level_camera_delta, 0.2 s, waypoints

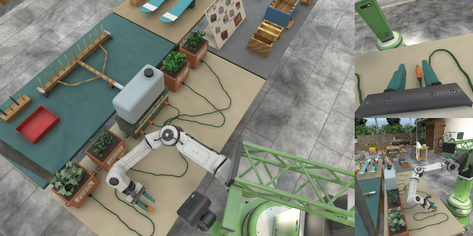R -138 1322 229, 68 57 -46, -57 0 -82, 42. Base. Camera 1386, 0 88 48, 100 0 0

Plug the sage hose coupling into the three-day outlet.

R497507492500496500500 B500500500
